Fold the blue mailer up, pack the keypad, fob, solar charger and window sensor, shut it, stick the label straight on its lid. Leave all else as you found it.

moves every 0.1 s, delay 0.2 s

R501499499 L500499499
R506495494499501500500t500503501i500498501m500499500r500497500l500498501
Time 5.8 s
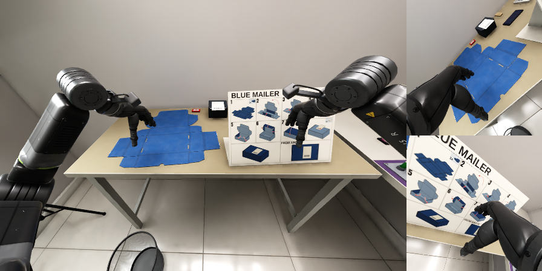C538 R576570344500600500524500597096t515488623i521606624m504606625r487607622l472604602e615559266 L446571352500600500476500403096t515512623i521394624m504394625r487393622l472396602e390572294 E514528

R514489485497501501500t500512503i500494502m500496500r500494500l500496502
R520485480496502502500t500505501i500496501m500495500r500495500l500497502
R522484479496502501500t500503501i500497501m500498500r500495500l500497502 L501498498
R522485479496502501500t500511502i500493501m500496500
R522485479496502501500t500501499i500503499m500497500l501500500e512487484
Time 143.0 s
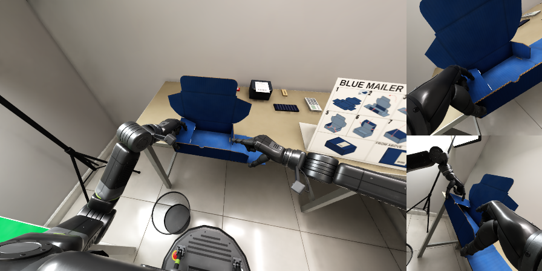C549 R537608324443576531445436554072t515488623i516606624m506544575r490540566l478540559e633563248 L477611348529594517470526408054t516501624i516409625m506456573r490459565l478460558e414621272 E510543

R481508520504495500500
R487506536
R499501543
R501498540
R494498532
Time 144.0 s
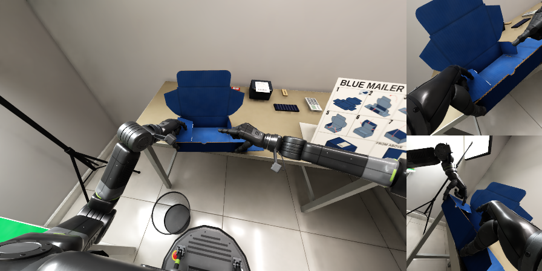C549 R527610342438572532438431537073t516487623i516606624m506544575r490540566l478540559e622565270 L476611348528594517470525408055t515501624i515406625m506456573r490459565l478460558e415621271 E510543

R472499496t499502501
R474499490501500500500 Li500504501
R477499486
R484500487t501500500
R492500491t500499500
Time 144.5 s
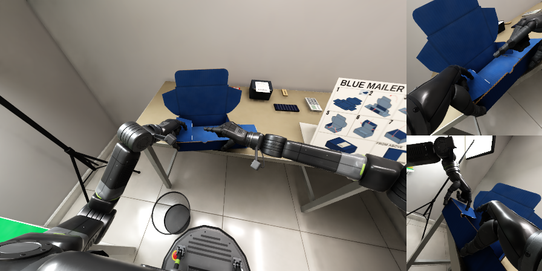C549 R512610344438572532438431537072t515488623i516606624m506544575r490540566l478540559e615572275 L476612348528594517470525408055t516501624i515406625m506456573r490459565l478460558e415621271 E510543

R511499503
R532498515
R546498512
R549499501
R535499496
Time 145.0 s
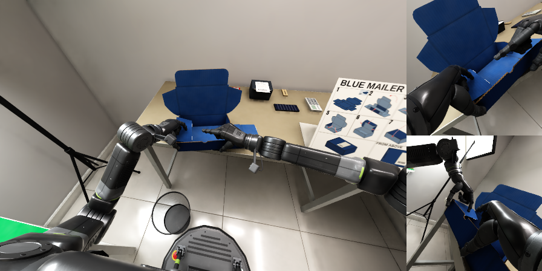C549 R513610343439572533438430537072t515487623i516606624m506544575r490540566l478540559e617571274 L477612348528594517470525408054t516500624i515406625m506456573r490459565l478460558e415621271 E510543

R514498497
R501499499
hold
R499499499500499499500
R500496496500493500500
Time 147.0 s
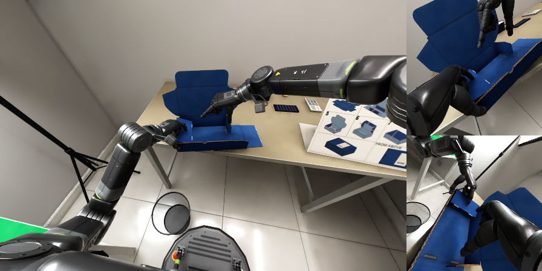C549 R514597361482598511402481505072t515488623i516606624m506544575r490540566l478540559e583526296 L477612348528594517470525408054t516500624i516407625m506456573r490459565l478460558e415621271 E510543

R495536502502498492500e488527509
R495531500e495527506
R498523500e499523504
R499518499e501519502
R500513500e501516501
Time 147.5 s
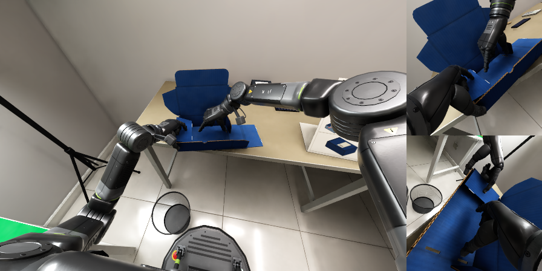C549 R510618364500599514400500499072t515488623i516606624m506544575r490540566l478540559e574540301 L477612347528594517470525408054t516500624i516407625m506456573r490459565l478460558e415621271 E510543

R500512499
R501509499
Lt499500500i499498500
Rt501502501i500499500 Li499499500m500500502r500501501l500500501
Lt500502500i500498500
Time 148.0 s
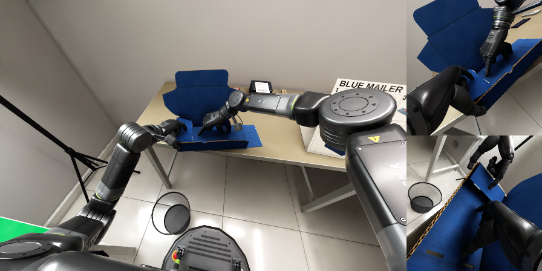C549 R510624365499599514400500500074t514486622i515606624m506544575r490540566l478540559e574547303 L477612348528594517470525408053t516500624i515407625m506456573r490459565l478460558e415621272 E510543

Li500498500r500500501
R502509497t502503501 L500500501499501500500
R502509496499502499500 L500500501499502500500l501501501
R503509493499505499500t502504501e508500498 L499500500500505500500
R503508489499507499500t504504501e512498497 L499500500500507500500
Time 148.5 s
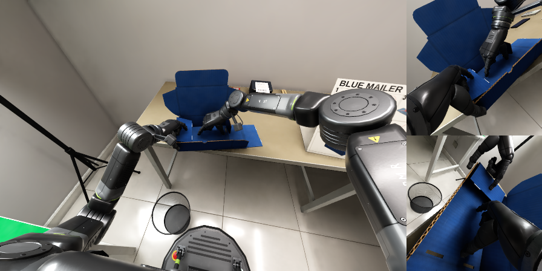C549 R510624365499599515400499500074t514486622i515607623m506544575r490540566l478540559e574546303 L477612348529594516470525408056t515502624i515404625m506456574r490460566l478460559e415621272 E510543

R504508486499509499500t507503502i501497502e514495496 L499500500500508500500
R504508483499509500500t510503502i502495502e513493496 L499499500500509500500
R504507482499509500500t511504502i503494502e511492496 L499499499500509500500i500502500
R504507483499509500500t514504503i504493503 L500499499500509500500
R504507486498507500500t514504502i504492503 L500499498500507500500
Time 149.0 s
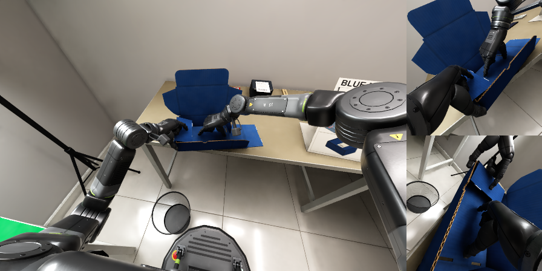C549 R511624360502599515401500513075t508487622i513609622m506544575r490540566l478540559e580542300 L476612347531594512458525413057t515502624i515403625m506456574r490460566l479461560e411619272 E510543

R503508488498504500500t514504502i504490503e504498498 L500498499500504500500i500503500
R503508490498502500500t514504502i504489504
R503508492i504488504 L501499499500501500500
Rt513504502i504486505 Li499502501
Ri503485504 Li499502501
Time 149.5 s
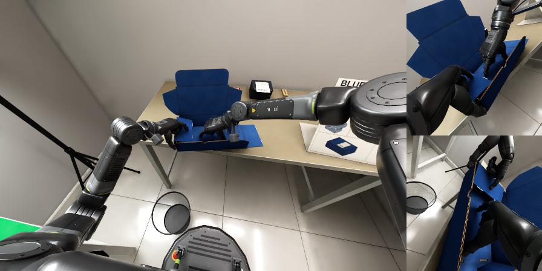C549 R511624356503599515403500523073t513488623i514607622m506544575r490540566l478540559e582538299 L476612347532594509449525418057t515502624i515404625m506456574r490460566l479461560e409617273 E510543

Rt512504501i503485504 L501499499
hold
hold
hold
Li500503500
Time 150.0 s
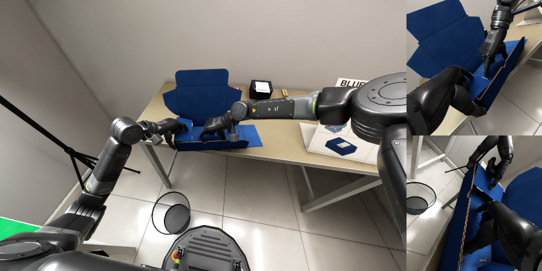C549 R511623356503599515403499523072t518487623i515604624m506544575r490540566l478540559e583538299 L476612347532594509449525418056t515502624i514404625m506456574r490460566l479461560e409617273 E510543

Rt509505502
hold
Rt507506502 Li501503501
Rt506506502
hold
Rt505506502
hold
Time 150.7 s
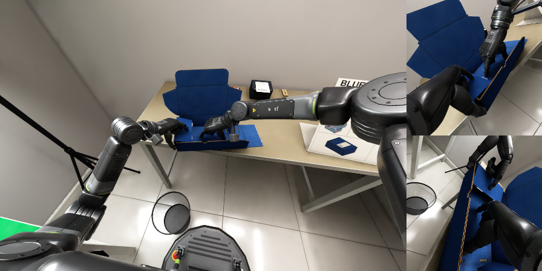C549 R511623356503599515403499523071t517487623i515604624m506544575r490540566l478540559e583538299 L476612347532594509449525418056t515502624i515405626m506456574r490460566l479461560e409617273 E510543

hold
Rt504506502
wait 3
Rt504505502
Li499502500
Rt503505502
hold
Ri504487503
hold
hold
Rt503506502
Ri503488503 L500499500500500501500t500502500i500500501
L498499501503502505500i500499500
Rt502506502 L495498502506504508500
L493498504507507508500i500499499
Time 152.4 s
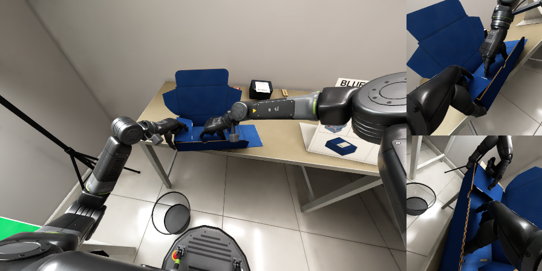C549 R511623356502599515403499524071t516488623i516603624m506544575r490540566l478540559e583538299 L476612347532594509449525418056t515502624i515405625m506456574r490460566l479461560e409617273 E510543

L493498506505511507500t500499500i500501500
L495498508503515505500
L496498509502517503500t500498501i500503501
L497498509501518502500t500498500
L498499509501518502500t500496500i500504500e501491516
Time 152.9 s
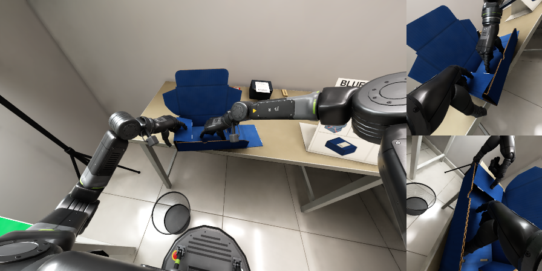C549 R511623356503599515403499524071t515488623i515603624m506544575r490540566l478540559e583538299 L472611350522597514432525431058t515503624i516403625m506456574r490460566l479461560e404612277 E510543

L500499509501518501500t500495501i500504501e505492517
L501499509501519501500t500484501i500516501m500500497r500500498l500500498e506492518
Rt502505501 L502498509501519501500t501471499i501530499r500500497l500500497
L503499509501518501500t502468496i502533496m500500497l501500497
L503499508501518501500t501481497i501523497m500500497r500500497l501500497
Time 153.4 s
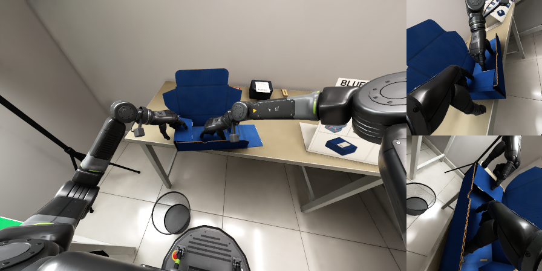C549 R511623356503599515403499524071t515488623i515603624m506544575r490540566l478540559e583537299 L471610355523597509412525459048t515496625i516409626m506456574r490460566l479461559e404606285 E510543

L504501506501517501500t499510500i499497499m500500503r500500502l500500502
L507501506501513501500t498520500i498485499
Rt502506502 L511501505500510501500t498512501i498491500
L511501502499507502500t499506500i498492499r499500502
L510501500500504504500t500501500i499495500l500500501
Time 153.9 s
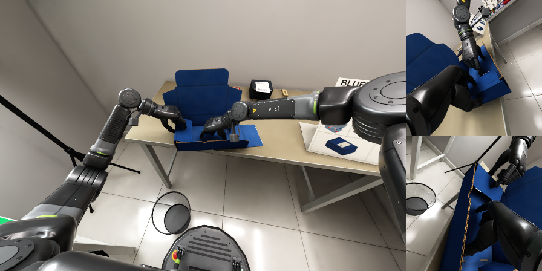C549 R511623356502599515403499524071t515487622i515603624m506544575r490540566l478540559e583537299 L473610359525597503404525489026t516481624i515424625m506456573r491460564l479461558e410602295 E510543

Rt502507502 L508502500500501506500i500494500
L507503500500500506500t500498500i501502501
L504503500500500508500t500491500i501508501m500500499r500500499
L501503499500500509500t501477497i502523498m500500497r500500497l500499498
L500503499499500510500t503463491i504536492l501500497
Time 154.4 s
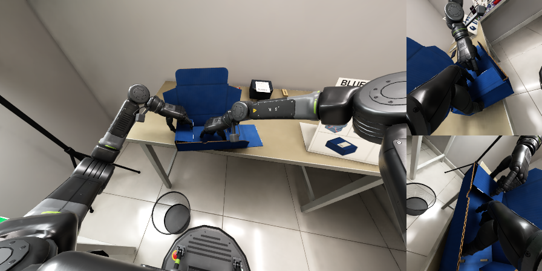C549 R511623356502599515403499524071t515487623i515603624m506544575r490540566l478540559e583537299 L477611360517598501402518496039t515489624i514415625m506456574r490460566l479461560e414599299 E510543

L500504499499500510500t503465490m500500497r500500497l501500497
Rt502507502 L502505499500500511500t504462487i504524491m500500497r500500497l501499497
L504507499500500512500t502475494i501510497r500500498l500500498
Rt502508502 L504510499499500512500t501495499i499500500m500500501r500500501l500500501
L504513499499500512500t500505501i499495502
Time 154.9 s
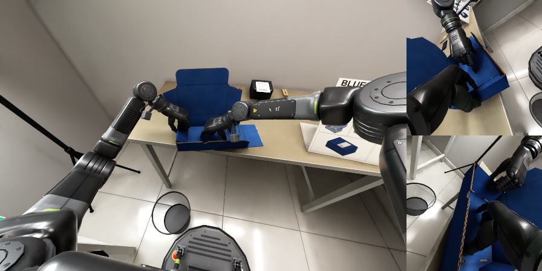C549 R512623356502599515403499524071t515487623i515603624m506544575r490540566l478540559e584538299 L475613360498600500400498495010t515474623i517442621m506456570r490460562l479461556e415596303 E510543

L503514499499500512500
Rt503507502 L501510499499500510500i500498501
Rt503505501 L501507500500500509500
L501506500500500508500t500498500
Rt502504501 L501505499500500507500i500502499
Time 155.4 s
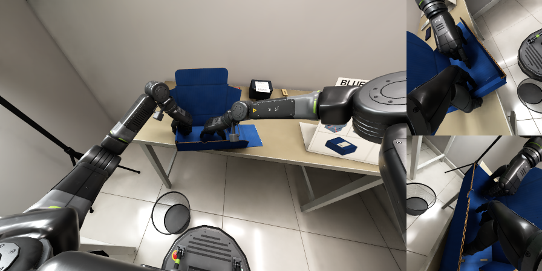C549 R511623356503599514403499524071t515488623i516603624m506544575r490540566l478540559e582537299 L475618359477597499403477495017t515479624i517438623m506456571r490460563l479461557e418593306 E510543

L501505499500500506500
Lt500497499i500502499
Lt500496499
L501502499t500494500i499495503m500500503r500500503l500500502
Rt502504501 Lt501484498i501505500m500500501r500499501l500500501
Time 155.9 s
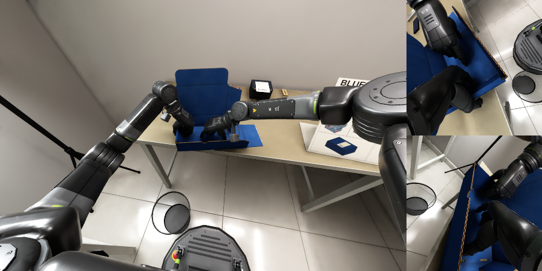C549 R511623356503599515403499524071t515488623i516603624m506544575r490540566l478540559e583537299 L475620360467594499406466495018t515480624i516439622m506456571r490460563l479461557e421592308 E510543

Lt502474493i503518494m500500497r500499498l500499498
Lt502473492i503524490m500500497r500500497l501499497
Ri502489503 Li503522490m500500497r500500497
Lt502477493i503517493m500500497r500500497l501499498
Ri502489503 Lt503473490i504520490l500500498
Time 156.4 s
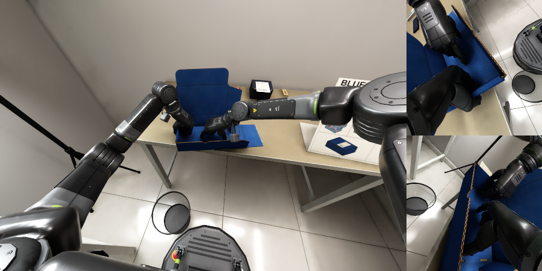C549 R511623356502599515403499524071t515487622i516603624m506544575r490540566l478540559e583537299 L474621360467594499406467495008t515472623i516443622m506456570r490459563l478460556e421592308 E510543

L503500499t504468487i505524487m500500497r500500497l500500498
Lt504467486i505525486m500500497r500499497l500500498
L503500499m500500497l500499498
Lr500499498l500499498
L503500499i505526486m500499498r500499498
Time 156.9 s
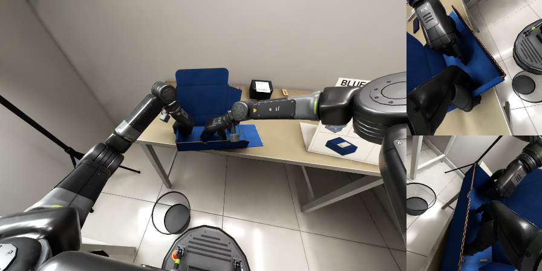C549 R511623356502599515403499524071t515488622i515602625m506544575r490540566l478540559e583537299 L474621359467594499406467495007t515472623i517443622m507456566r490459559l478459553e421592308 E510543

hold
hold
L502500499
L501500499500500499500
L501499499500500498500
L500499499500500497500
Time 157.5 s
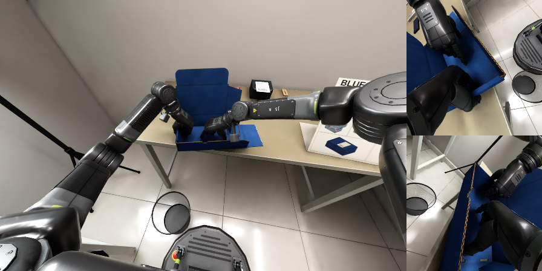C549 R511623356502599515403499524071t515488622i515602625m506544575r490540566l478540559e583537299 L474621359467595499406467495007t515471622i517443622m507455563r490458556l478458551e420592308 E510543

Ri503489503 L500498499500501496500
L500498499500501496500t504464485i506531482r499499500
L501498499500500496500t504465485i505523487
L501498499500500497500
hold
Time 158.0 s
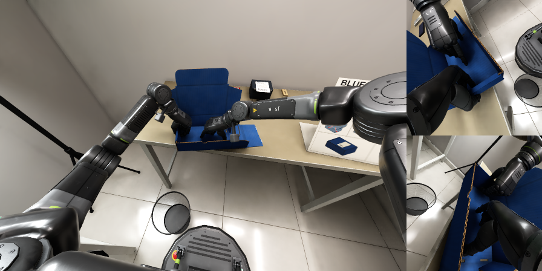C549 R511623356502599515403499524070t515488622i515602625m506544575r490540566l478540559e583537299 L473620359474596499404474496000t515468622i518450620m507455563r490457556l478458551e418593306 E510543

L501499500
Rt503504500 Lt505465483i505524485
hold
hold
Rt505504501
Rt503504501i503489502
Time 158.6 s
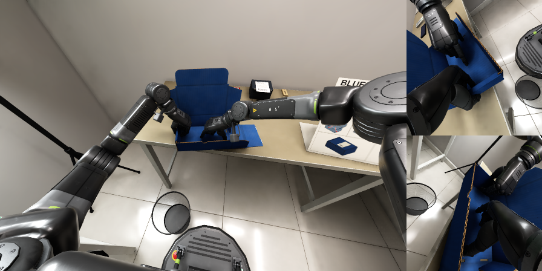C549 R511623356503599515403499524071t515488622i515603625m506544575r490540566l478540559e583537299 L473620359475597499403475496000t515468623i518450621m507455563r489456557l478458551e418593306 E510543

Ri503490502 Lt504470487i504519489r500500499
Lt503477492i502513494l500500499
Ri502489503 L500499499t503482494i502509496
Lt502485496i500507497
Ri502488503 Lt500491498i498504498
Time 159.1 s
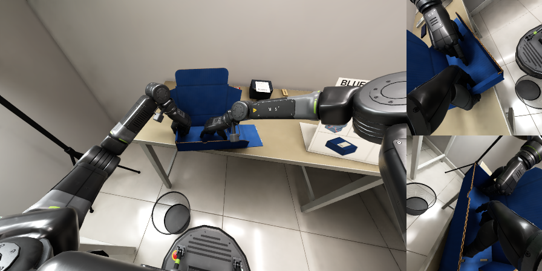C549 R511623356503599515403499524071t516487622i516603624m506544575r490540566l478540559e583537299 L473620359475597499403475496001t516468623i520449622m507455563r490456557l478458551e418593306 E510543

L500499499t500499500i500501500r500501500l500500501
Lt500501500i501499500r500500501
L499499499t500501499
Lt500501499i500498500
Lt500502500
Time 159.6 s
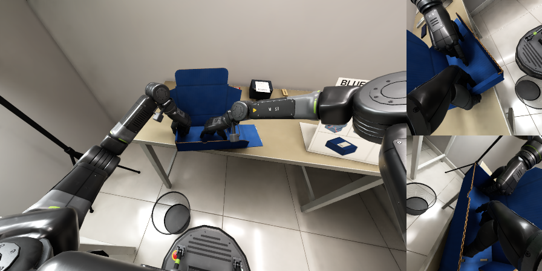C549 R511623356503599515403499524071t515488622i515603624m506544575r490540566l478540559e583537299 L473620359475597499403475496004t515470624i518447622m507455563r490456557l477458551e417593306 E510543

Lt501502500i501499500r500500499
Lt500501500
L499498500500499499500t500503500i500494501m500501503r500502502l501501502
L498496500501499498500i498490502m500502505r500502503
Rt503504501 L497492500501500495500t499502501i497490502m500501510r501505506l501502506
L496486499500500491500i497493502m500500507r500502506
L495484500501499488500i498496501m500499506r500501505l500500503
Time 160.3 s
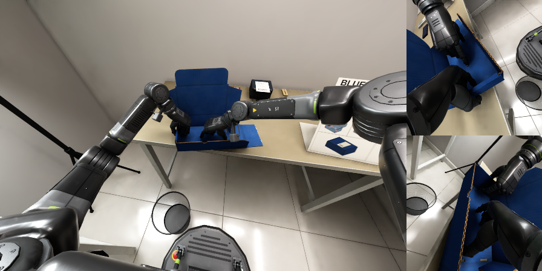C549 R511623356503599515403499524071t515488622i515603624m506544575r490540566l478540559e582537299 L473619359477597499403477496011t516474623i519440623m507456565r490457559l478459553e417593305 E510543

L494487500501499486500r500502505l500500502
L495492499501500484500i499499500r500501502
L496496500501500482500m499501500r500501500
L496498500501500481500m499502500l501500501
L497498500500500481500r500500499
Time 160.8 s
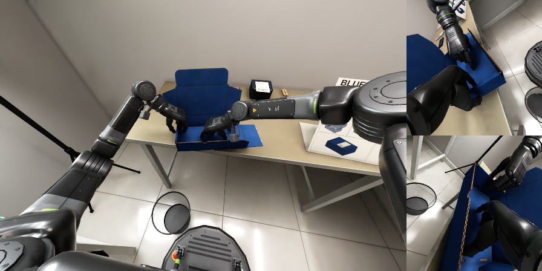C549 R511623356503599515403499524071t515488622i515603624m506544575r490540566l478540559e583537299 L472613359498600500400498496016t515475624i515433625m507455574r490460568l478461558e412595302 E510543

L498499499500500485500
L500500499t500495499i500504499m500500499r500500498
L500501500501500498500t500499500i500501500m500499500r500500499
L501501500t500496500i500504500
hold
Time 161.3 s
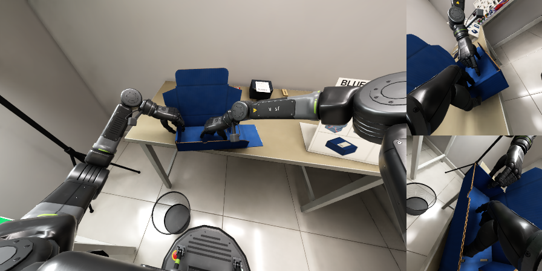C549 R511623356503599515403499523071t515487622i515603625m506544575r490540566l478540559e583537299 L471613359526597501403526496014t515474624i515433625m506457574r490460566l479461559e410601296 E510543

L501500499t500497500i500504500
L501501499t500497500i500504500
Ri502489503 L501502499t500497500i500504500
L501502499t500497500i500504500
L501503499t500497500i501504500
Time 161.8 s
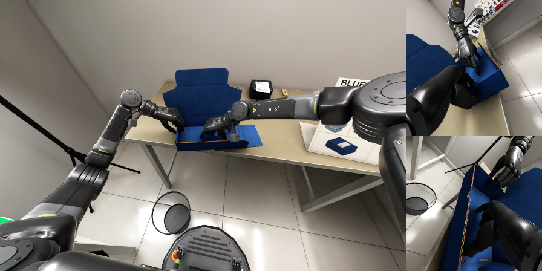C549 R511623356503599515403499523071t515487622i515603624m506544575r490540566l478540559e583537299 L471613359526596502404526496007t515470624i516438625m506456574r490460566l479461559e410601295 E510543

L501505499t500497500i501504500
L501508499t500501500i501504500
L501510499i500504500
L500512499t500497499i500502499
L500514499t501491498i501505498m500501501r500499499l500500499
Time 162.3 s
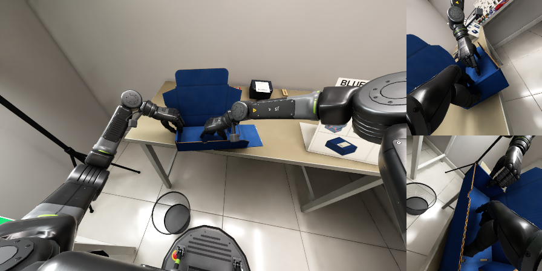C549 R511623356503599515403499523071t515488622i515603625m506544575r490540566l478540559e583537299 L472614360527596502404527496002t515467624i517444626m506456573r490460566l479461559e410602295 E510543

L500515499t501488497i502509496m500501498r500500497l500500497
L500517499t501488497i501510496m500500498
L500518499m500500498r500500497
R502510497 L500518499i501508497m500500498r500500497l501499498
Ll501499498
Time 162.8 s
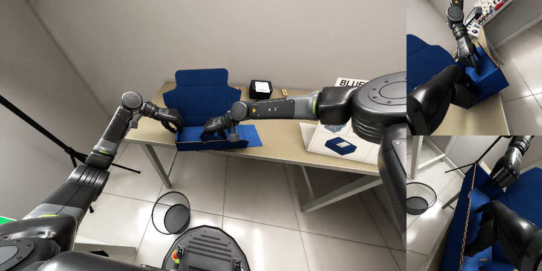C549 R511623356503599515403499524070t515488622i515603625m506544575r490540566l478540559e582538300 L472615360527596503404527497001t515466624i517446625m506454568r490460563l479461557e410602295 E510543

Lm500501499r500500497l501499498
Ll500500498
Lr500499497l500500498
hold
Lr500499498l500499498
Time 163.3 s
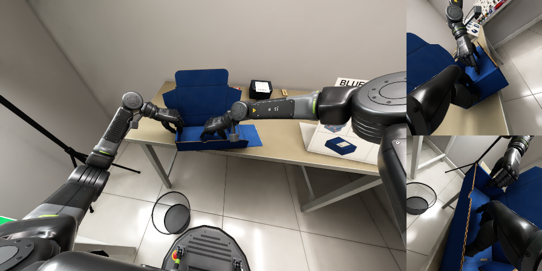C549 R511623356503599515403499524070t515488622i515603625m506544575r490540566l478540559e582538300 L472615360526596503404527497003t515466624i517446625m506451565r490460560l479460554e410602295 E510543

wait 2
R501505498 L499514499r500499499
R500499500e502504500 L499513499497500501500
R498494500499498500500e505505499 L500511499
R499491499500497500500t499498500i502493501 L500509499498499502500r499498499
R499492493500492499500t497497500i500503499 L500507499
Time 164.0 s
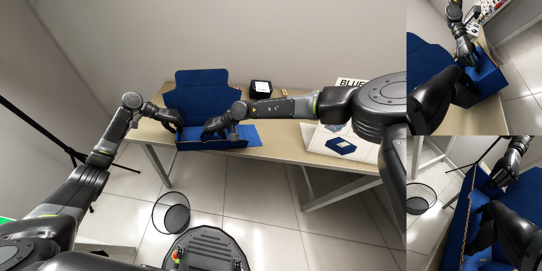C549 R511623356503599514403500523067t517490623i515601625m506544575r490540566l478540559e583538300 L472615360526596503404526497003t515466624i517446625m506451565r490458557l478459551e410602295 E510543

R498496486500486500500t497497500i498511497 L500505499
R499500481499482500500i498513497 L500503499499500501500m501502500
R501501481499481500500 L501501499
R501500481500481500500 L500499499499500501500
R501501480500481500500 L500498499499500501500
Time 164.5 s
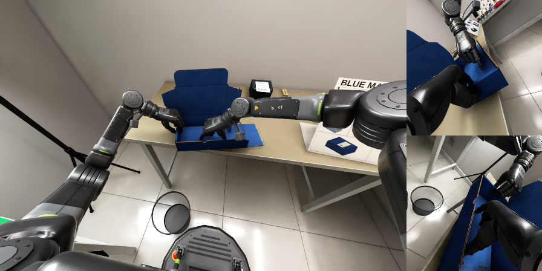C549 R510620350501599514400500504070t515488623i516602625m506544575r490540566l478540559e586541298 L472615359524597502403524496002t515466624i516446625m506452565r490457556l478459551e410602295 E510543

R501500482500488500500 L500497499m500501499
R500500485 L501497498500502500500
R498499487500503500500 L501498499500505500500
R496500488500507500500 L501499499500507500500m500501498
R495500488500509500500 L501499499500508500500
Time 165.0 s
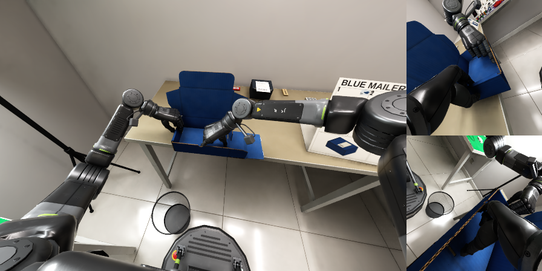C549 R510620341498599514402501479072t515488623i515605624m506544575r490540566l478540559e590544297 L471614359523597501403523497001t514466624i517446625m507454564r490457556l478459551e410601295 E510543

R493499486500510501500 L501499500500509500500
R492499486500509501500 L501499499500509500500
R493500488500508500500 L501499499500509500500
R495500491500507500500i500501500 L501499499500507500500
R497499494500505500500 L501499500500505500500
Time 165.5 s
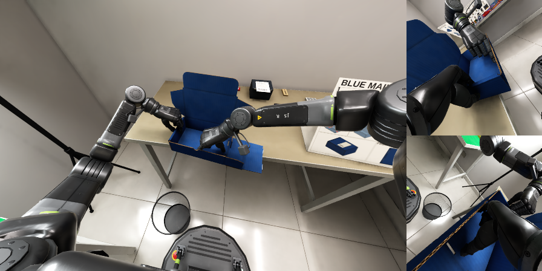C549 R507621335499599514400500495072t515488623i515605624m506544575r490540566l478540559e589536296 L471614359523597497403523512001t514466624i517446625m507454563r490457556l478459551e413598299 E510543

R499499496
Lt504490497
hold
hold
hold
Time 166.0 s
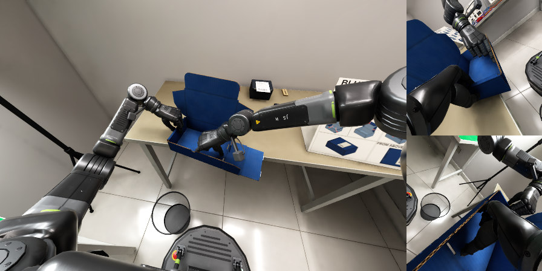C549 R505621332500599514400500502071t515488623i515605624m506544575r490540566l478540559e586531296 L472614359522597495405523519001t514466624i517446625m507454563r490457556l478459551e414597301 E510543

Ri499502499
R501499498 L500498498
Ri500503499 L500498497
R501499498
Ri501502499
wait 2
Re497496500
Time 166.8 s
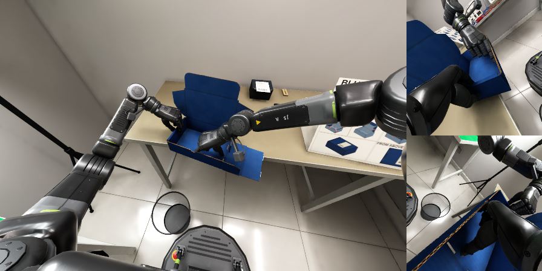C549 R505621332500599514400500502072t515488623i515607623m506544575r490540566l478540559e586531296 L471614358522597496405523519001t514466624i517446625m507454563r490457556l478459551e414597301 E510543

Re492489500
Re489487501 Lt505489497
Ri500499500e488489500
Ri500499501e489487499
Re490491500
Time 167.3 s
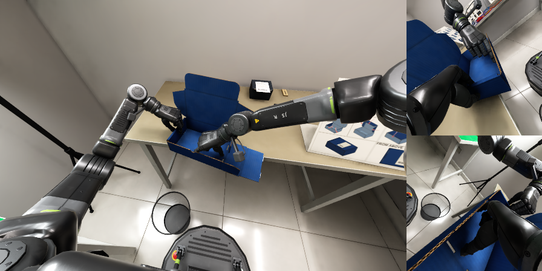C549 R505621332500599514400500502072t515488623i515606623m506544575r490540566l478540559e583527296 L471614359522597495405523519001t514466624i517446625m507454563r490457556l478459551e414597301 E510543

Re491493500
Re490490499
R503494502500506500500
R505486508500513500500
R505478507500515503500
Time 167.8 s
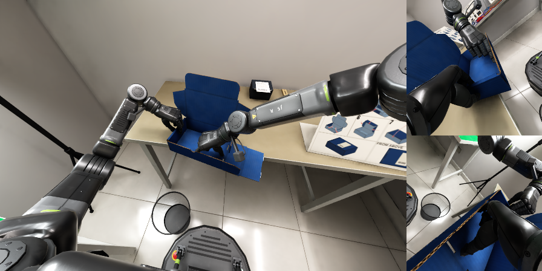C549 R505621332500599514400500502072t515488623i515605624m506544575r490540566l478540559e578521295 L471614358522597495405523519001t514466624i517446625m507454563r490457556l478459551e414597301 E510543

R505472503500515506500
R506467499499515509500
R506465496499514511500
R504470493500512513500
R501477489502510514500
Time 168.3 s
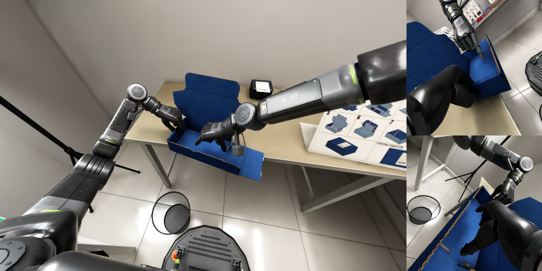C549 R507609334496599513404492528072t515488623i515605624m506544575r490540566l478540559e580511289 L472614358522597495405523519000t514465624i517446625m507454563r490457556l478459551e414597301 E510543

R499484485504508515500
R499489482505507515500
R499491481505507515500
R499492481505507515500
R499497482506507516500
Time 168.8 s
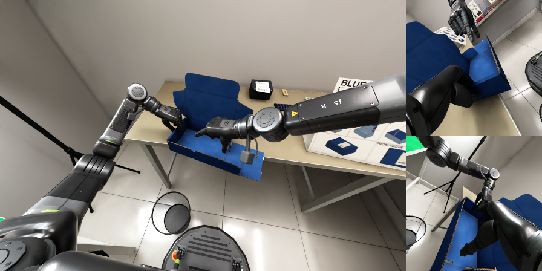C549 R507597329473594520416467544072t515488623i515605624m506544575r490540566l478540559e598515283 L471614359522597495405523519000t515466624i517446625m507454563r490457556l478459551e414597301 E510543

R499503485507507516500e528556495
R500512489507507515500
R500520491508506514500
R500525496506505511500
R500525502504503507500
